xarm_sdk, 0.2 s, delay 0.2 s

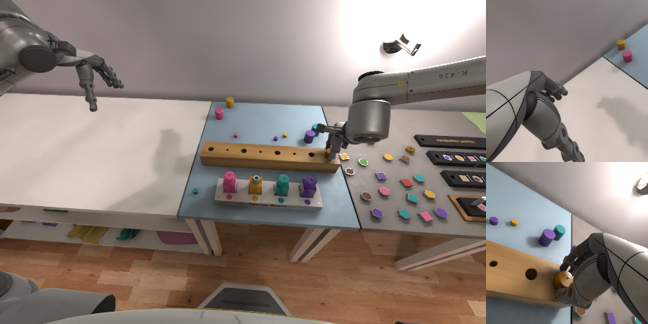R 584 -252 72, 0 0 -100, 96 -29 0, 29, tips 15 26 134, 26 73 135, 7 71 136, -11 43 72. L 608 440 234, 0 0 -100, -100 0 0, 104, tips 9 10 133, 25 -112 135, 6 -113 135, -11 -113 131. Base. Camera 132 7 539, 64 5 -77, 7 -100 0
right.set_servo_cartesian([583.8, -252.0, 71.8, -179.9, 0.2, 72.9])
right.set_gripper_position(241)
right.move_thumb(14.6, 26.2, 134.0)
right.move_index(26.1, 72.8, 135.3)
right.move_middle(6.6, 70.8, 135.7)
right.move_ring(-10.7, 43.0, 71.6)
left.set_servo_cartesian([608.3, 440.4, 234.5, 179.9, -0.1, -90.0])
left.set_gripper_position(850)
left.move_thumb(8.8, 9.9, 133.1)
left.move_index(24.9, -112.5, 134.8)
left.move_middle(6.5, -112.6, 135.3)
left.move_ring(-11.4, -113.2, 131.3)
base.move(0.0, 0.0, 0.0)

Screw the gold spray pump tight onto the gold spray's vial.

right.set_servo_cartesian([583.5, -252.1, 71.7, -179.9, 0.2, 72.8])
right.set_gripper_position(84)
right.move_thumb(14.8, 26.4, 134.1)
right.move_index(25.6, 64.7, 135.4)
right.move_middle(6.6, 67.7, 135.0)
right.move_ring(-10.7, 42.9, 71.6)
left.set_servo_cartesian([608.3, 440.5, 234.4, 179.9, 0.0, -90.0])
